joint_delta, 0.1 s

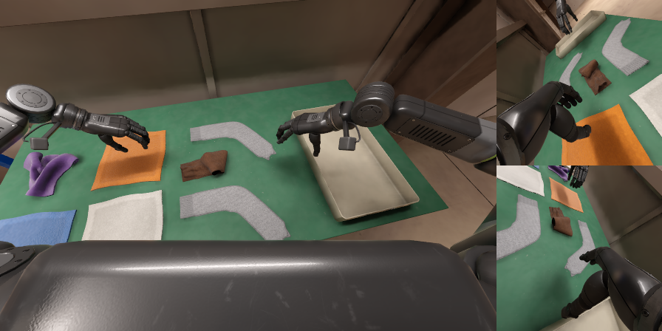R joints 72 64 -78 124 84 -53 -6, 374 -155 971, 0 1 -100, 44 90 1, 96, tips 15 -15 121, 21 105 124, 4 109 124, -13 109 120, -28 107 100. L joints 38 79 -43 95 120 -70 -73, 385 381 952, 2 -7 -100, -23 97 -7, 51, tips 15 -13 124, 21 -80 125, 4 -80 125, -13 -81 122, -27 -83 110. Torso joints 333. Base. Head 0 60. Camera 64 1 1406, 48 0 -88, 0 -100 0

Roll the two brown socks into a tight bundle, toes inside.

R519502479500504508501500t501499500i500504498m500500500r500500500l500500500 L542474463549457517568501t500500500i500500500m500500500r500500500l500500500 B500500500
